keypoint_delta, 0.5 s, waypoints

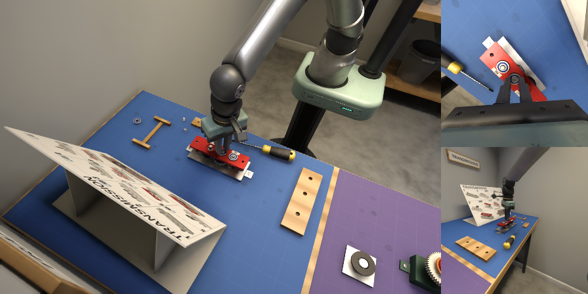R 31 561 436, 0 100 0, -89 0 -46, 15. Camera 1496, 4 79 61, 100 -5 0

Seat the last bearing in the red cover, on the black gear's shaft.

R442478532510501522477499484
